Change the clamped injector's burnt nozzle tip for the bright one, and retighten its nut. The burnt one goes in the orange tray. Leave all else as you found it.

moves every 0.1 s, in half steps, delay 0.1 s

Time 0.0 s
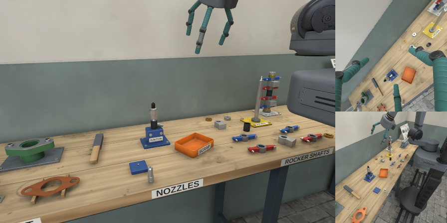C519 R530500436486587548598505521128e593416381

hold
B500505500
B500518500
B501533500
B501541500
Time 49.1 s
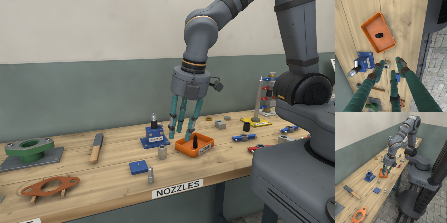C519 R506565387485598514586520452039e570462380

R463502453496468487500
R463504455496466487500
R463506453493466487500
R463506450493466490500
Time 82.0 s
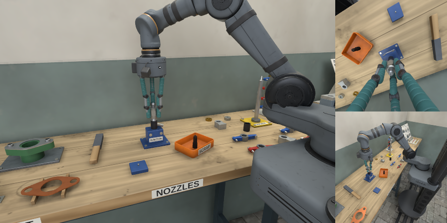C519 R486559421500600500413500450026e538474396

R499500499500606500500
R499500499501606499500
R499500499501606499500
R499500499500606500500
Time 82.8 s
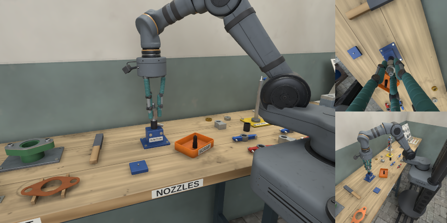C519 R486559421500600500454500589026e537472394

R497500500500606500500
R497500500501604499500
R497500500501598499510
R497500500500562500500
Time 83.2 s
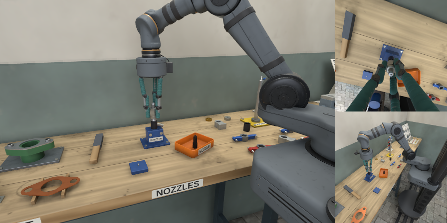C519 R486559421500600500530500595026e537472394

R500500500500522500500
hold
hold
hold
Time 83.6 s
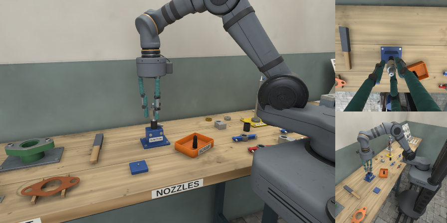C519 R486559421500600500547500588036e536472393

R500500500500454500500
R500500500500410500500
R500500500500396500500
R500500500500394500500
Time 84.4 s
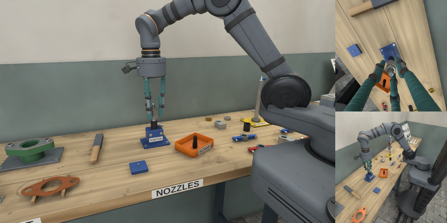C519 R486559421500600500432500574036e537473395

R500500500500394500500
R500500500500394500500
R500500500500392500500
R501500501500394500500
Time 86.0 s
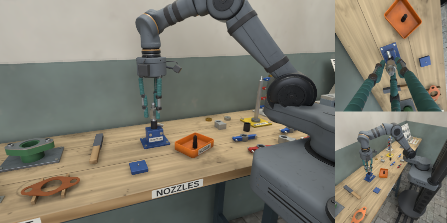C519 R486559421499600500573500432036e539475396

R500500500500394500500
R500500500500402500483
R500500500500442500500
R500500500500492500500e501508504
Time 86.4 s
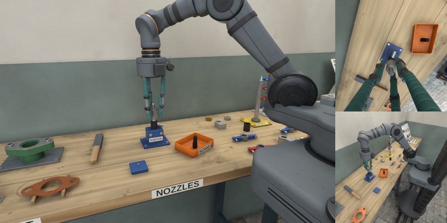C519 R486559421500600500600500499032e539475397

R500500500501546499500
R500500500500586500500
R499500499500604500500
R499500499500606500500
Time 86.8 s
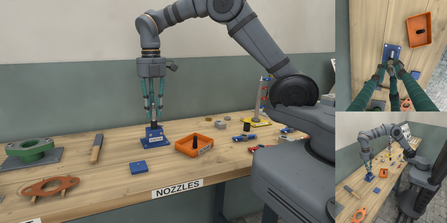C519 R486559421500600500591500459026e539476397

R499500499500606500490
R500500500500606500500
R499500499500606500500
R499500499500604500500
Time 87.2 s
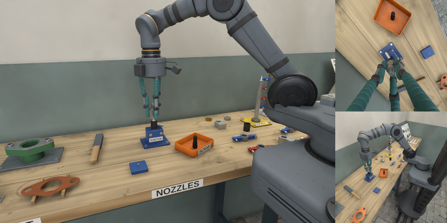C519 R486559421500600500534500406026e539475397

R499500499500604500500
R499500499501606499500
R499500499501606499500
R499500499500606500500
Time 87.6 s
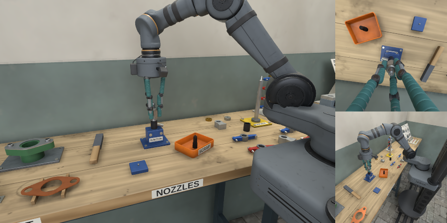C519 R486559421500600500457500410026e538475396

R499500499500604500500
R499500499500604500500
R499500499500604500500
R499500499500606500500e500502503
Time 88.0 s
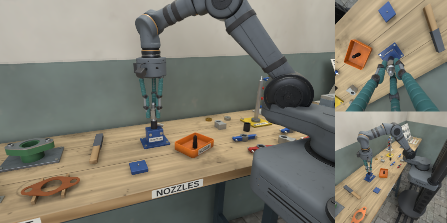C519 R486559421500600500405500467026e538474396

R499500499500606500500
R499500499500606500500
R499500499500604500500
R499500499500602500500
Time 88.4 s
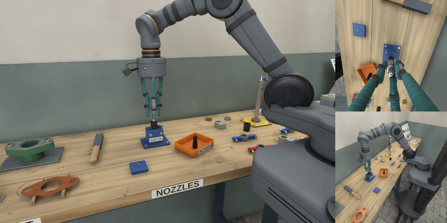C519 R486559421500600500411500545026e538474396

R499500499501584499500
R499500499500566500500
R499500499500558500500
R497500500500556500500
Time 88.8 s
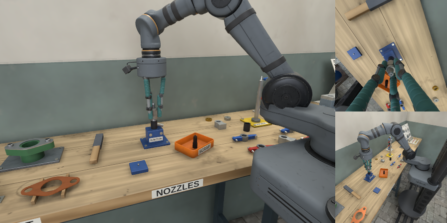C519 R486559421500600500451500587026e537473395

R497500500500556500500
R497500500500556500500
R499500499500536500500
hold
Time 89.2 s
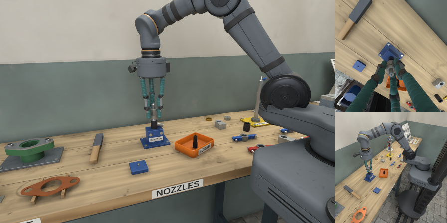C519 R486559421500600500485500599028e537473394

hold
R500500500500506500517
hold
R499500501
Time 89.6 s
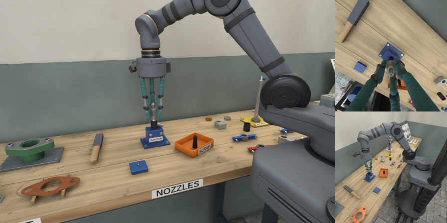C519 R486559421500600500488500599032e537473394

hold
hold
hold
R500496500
R500472500
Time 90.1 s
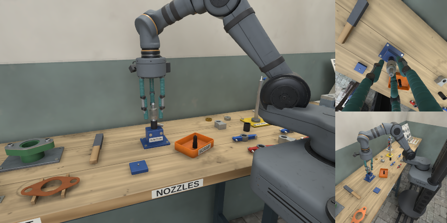C519 R486559421500600500490500599045e537473394

R500444500
R501424499503500506500
R501418499507500510540
R506426497512500516540
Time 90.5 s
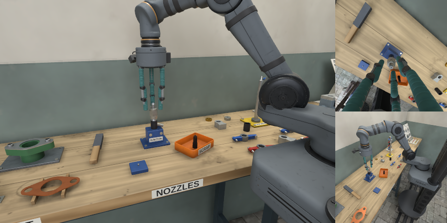C519 R486549421498600501490499599045e539470393

R507442493516500523540
R511450492518500527539
R513450490519500529500
R516452490519500526500
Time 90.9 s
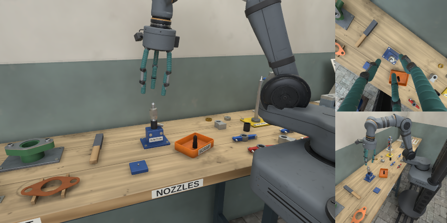C519 R487535420482597513491485599068e554463385

R516454488518500524500
R514460489514500520500e568492482
R511470492508500511500
R506486497504500504500
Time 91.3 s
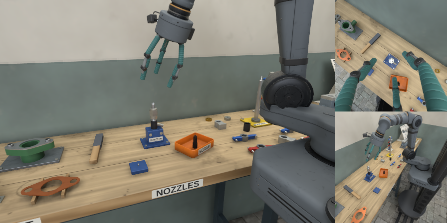C519 R491525417464590526495470595090e572459378

hold
R500500500
hold
R501500501
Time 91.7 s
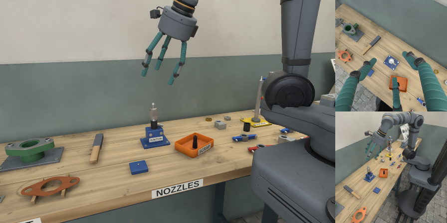C519 R491523417462588528496468595090e575459377

hold
hold
hold
hold
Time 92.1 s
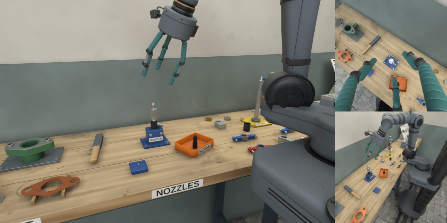C519 R491523417462588528496469595090e575459377

hold
hold
hold
hold
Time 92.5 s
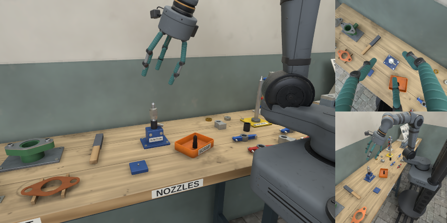C519 R491523417462588528496469595090e575459377

hold
hold
hold
hold
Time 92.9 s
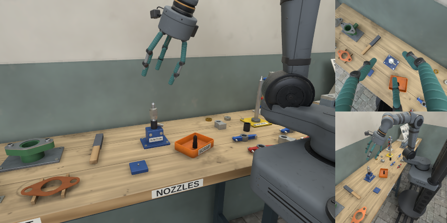C519 R491523417462588528496469595090e575459377

done
